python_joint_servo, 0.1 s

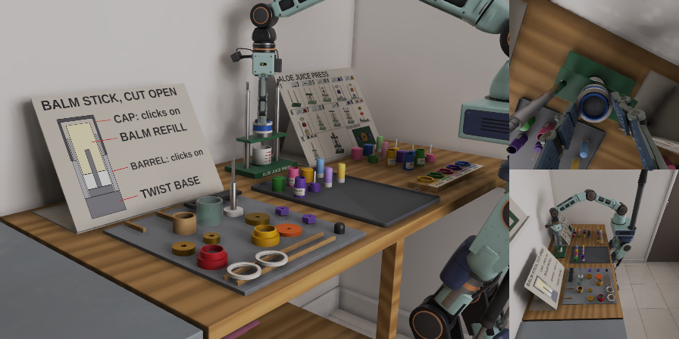R joints -14 60 10 55 -9 66 -17, 656 210 159, 0 1 -100, 64 -77 0, 56. Torso joints 384. Base. Camera -425 1441 441, 65 -72 -26, -74 -67 1
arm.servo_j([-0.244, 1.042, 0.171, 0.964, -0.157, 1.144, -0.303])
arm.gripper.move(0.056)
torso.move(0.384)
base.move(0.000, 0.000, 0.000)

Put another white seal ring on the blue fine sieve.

arm.servo_j([-0.245, 1.041, 0.170, 0.967, -0.157, 1.139, -0.302])
arm.gripper.move(0.072)
